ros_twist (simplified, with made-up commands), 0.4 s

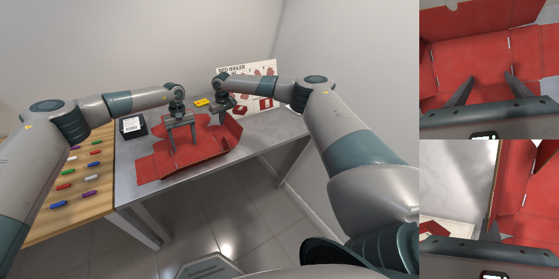R 733 -257 13, 2 -9 -100, -18 98 -9, 0. L 637 -29 16, -16 -3 -99, -17 98 0, 90. Base. Camera 133 -22 532, 69 -18 -70, -26 -97 0

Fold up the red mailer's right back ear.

right_twist: {linear: {x: -0.005, y: 0.022, z: 0.071}, angular: {x: 0.51, y: 0.09, z: -0.01}}
right_gripper: {position: 0.000}
left_twist: {linear: {x: 0.000, y: 0.000, z: 0.000}, angular: {x: 0.00, y: 0.00, z: 0.00}}
left_gripper: {position: 0.091}
cmd_vel: {linear: {x: 0.000, y: 0.000}, angular: {z: 0.000}}
